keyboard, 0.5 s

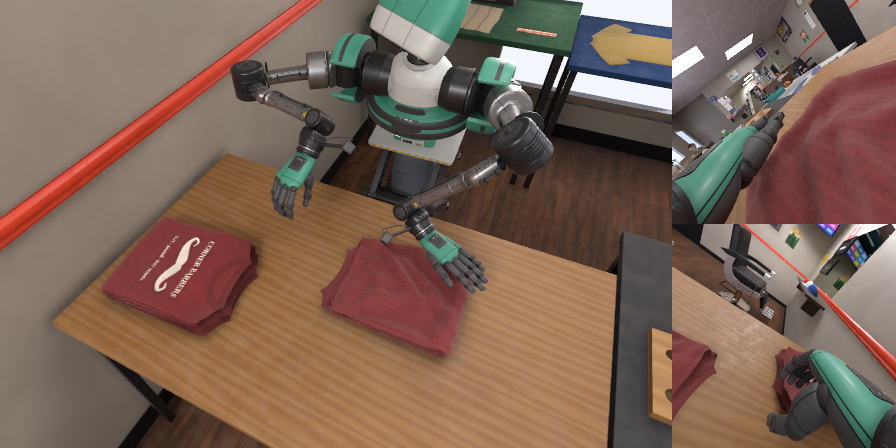R -119 767 754, -9 98 -18, -56 -20 -80, 51, tips 15 14 124, 21 80 126, 4 79 125, -12 80 122, -27 82 109. L 270 937 638, 29 90 -32, -56 43 71, 30, tips 56 -104 74, 27 -144 97, 4 -154 102, -18 -145 97, -40 -123 85. Base. Camera 1746, -2 74 67, 100 3 0

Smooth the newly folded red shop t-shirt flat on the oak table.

R> x1 L> d7 s12 e17 x1
